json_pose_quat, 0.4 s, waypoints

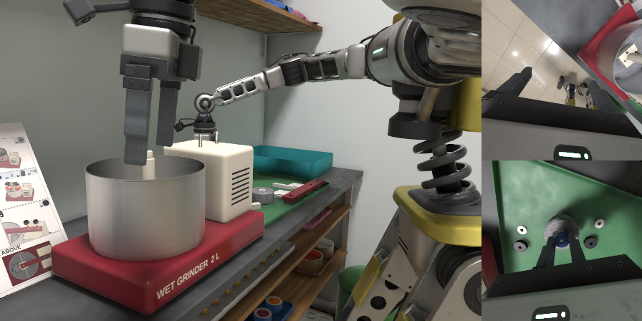R 523 -370 84, 0 0 -100, 7 -100 0, 26. L 420 331 280, 10 1 -100, 10 -100 0, 110. Base. Camera 266 736 348, 13 -97 -20, -99 -13 3
{"right": {"position": [0.523, -0.370, 0.084], "rotation": [0.000, -0.999, -0.035, 0.000], "gripper": 0.026}, "left": {"position": [0.420, 0.331, 0.280], "rotation": [0.004, -0.998, -0.048, -0.049], "gripper": 0.110}, "base": [0.000, 0.000, 0.000]}

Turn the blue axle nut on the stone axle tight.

{"right": {"position": [0.523, -0.370, 0.080], "rotation": [0.001, -0.909, 0.416, 0.001], "gripper": 0.000}, "left": {"position": [0.421, 0.331, 0.280]}}
